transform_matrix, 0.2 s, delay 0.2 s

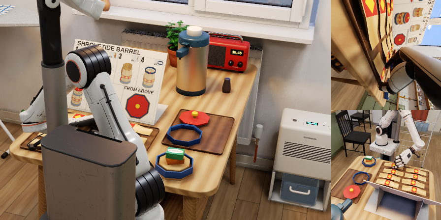R 387 309 781, 14 -76 -64, 99 17 2, 38, tips 21 25 177, 21 108 178, 9 62 105, -14 57 94, -30 55 85. Base. Camera -910 -501 1772, 81 36 -47, 42 -91 4
matrix: -0.092 0.986 0.140 0.387 0.632 0.166 -0.757 0.309 -0.769 0.019 -0.639 0.781; gripper: 0.038; thumb: 0.021 0.025 0.177; index: 0.021 0.108 0.178; middle: 0.009 0.062 0.105; ring: -0.014 0.057 0.094; little: -0.030 0.055 0.085
base: 0.000 0.000 0.000

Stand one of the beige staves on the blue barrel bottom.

matrix: -0.092 0.986 0.137 0.389 0.632 0.164 -0.757 0.309 -0.769 0.017 -0.639 0.776; thumb: 0.021 0.026 0.177
